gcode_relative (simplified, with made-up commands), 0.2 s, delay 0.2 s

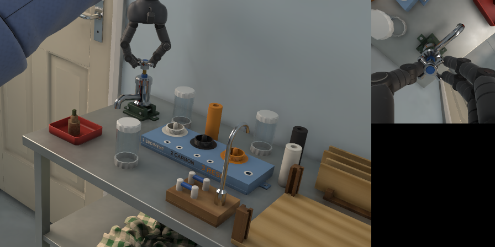R 890 22 986, 0 0 -100, -67 74 0, 30, tips 0 -27 176, 15 26 178, -15 26 178. Camera -181 -831 1425, 77 49 -42, 58 -81 11

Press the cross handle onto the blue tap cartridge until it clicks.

G91 G1 X0.4 Y0.0 Z-1.4 A0.0 B0.0 C0.0 S15.8
